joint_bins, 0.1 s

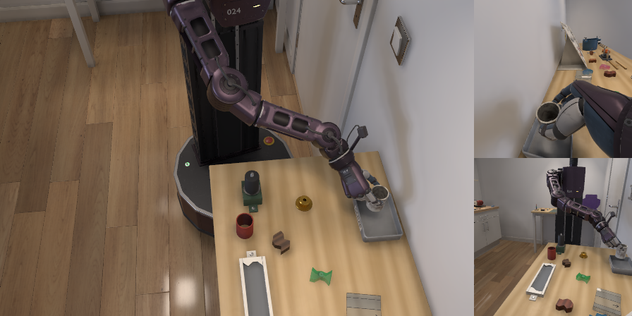R joints 63 -2 -93 54 11 -36 134, 628 173 102, 25 69 -68, 94 -34 0, 25, tips 13 13 104, 13 65 105, 5 37 54, -8 35 49, -18 35 44. Torso joints 733. Base. Camera 1114 -356 1146, -55 18 -81, 33 94 -1

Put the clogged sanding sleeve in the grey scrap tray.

125 126 128 120 125 134 128 33 128 128 128 128 128 128 128 128 128 128 128 128 128 128 128 128 128 128 128
